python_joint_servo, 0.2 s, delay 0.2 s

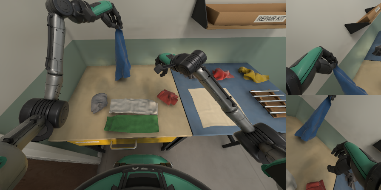R joints 37 34 -33 121 22 -72 31, 543 -89 982, 33 11 -94, 89 28 35, 42, tips 14 18 124, 21 75 125, 4 75 125, -13 76 122, -28 77 109. L joints 56 20 -13 93 53 -65 -14, 658 116 1144, 47 -37 -80, -63 49 -60, 0, tips 15 -47 121, 25 -52 125, 4 -55 125, -13 -49 122, -28 -51 109. Torso joints 258. Base. Head 0 46. Camera 127 0 1303, 61 0 -79, 0 -100 0
right.servo_j([0.654, 0.589, -0.582, 2.117, 0.388, -1.249, 0.543])
right.gripper.move(0.042)
right.move_thumb(0.014, 0.018, 0.124)
right.move_index(0.021, 0.075, 0.125)
right.move_middle(0.004, 0.075, 0.125)
right.move_ring(-0.013, 0.076, 0.122)
right.move_little(-0.028, 0.077, 0.109)
left.servo_j([0.972, 0.341, -0.219, 1.619, 0.931, -1.129, -0.250])
left.gripper.move(0.000)
left.move_thumb(0.015, -0.047, 0.121)
left.move_index(0.025, -0.052, 0.125)
left.move_middle(0.004, -0.055, 0.125)
left.move_ring(-0.013, -0.049, 0.122)
left.move_little(-0.028, -0.051, 0.109)
torso.move(0.258)
base.move(0.000, 0.000, 0.000)
head.move(0.000, 0.803)

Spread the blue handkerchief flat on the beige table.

right.gripper.move(0.041)
right.move_thumb(0.015, 0.018, 0.124)
right.move_ring(-0.013, 0.075, 0.122)
left.servo_j([1.050, 0.338, -0.193, 1.463, 1.226, -1.244, -0.523])
left.move_thumb(0.019, -0.068, 0.110)
left.move_index(0.020, -0.038, 0.118)
left.move_middle(0.005, -0.047, 0.121)
left.move_ring(-0.013, -0.050, 0.122)
